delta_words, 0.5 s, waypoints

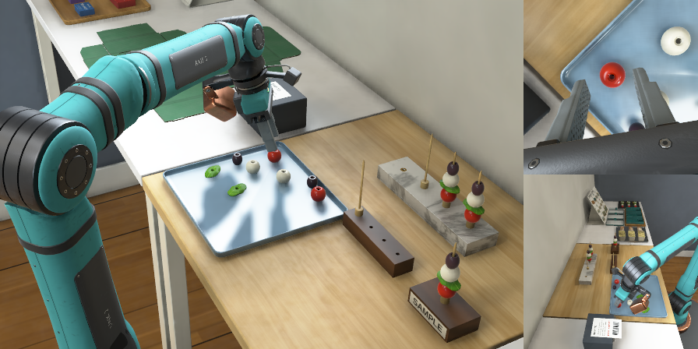R 19 776 1256, 29 96 -2, -6 0 -100, 43. Camera 834, 0 57 82, 100 0 0

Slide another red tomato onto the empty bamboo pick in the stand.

R left 1 down 38 tipaway 0 close 9
